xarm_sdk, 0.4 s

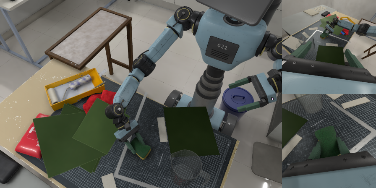R 642 -152 775, 23 74 -64, 97 -25 5, 50. L 387 140 1079, 48 -73 -49, -86 -49 -12, 110. Camera 1006 83 1762, -52 -31 -80, -51 86 0
right.set_servo_cartesian([642.4, -151.8, 774.8, 175.2, -50.2, 78.9])
right.set_gripper_position(386)
left.set_servo_cartesian([387.4, 140.0, 1079.0, -166.6, -60.1, -71.8])
left.set_gripper_position(850)

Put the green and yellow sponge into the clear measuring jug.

right.set_servo_cartesian([630.2, -146.6, 771.9, 175.0, -49.8, 78.8])
right.set_gripper_position(375)
left.set_servo_cartesian([388.2, 140.0, 1078.8, -166.7, -60.1, -71.8])
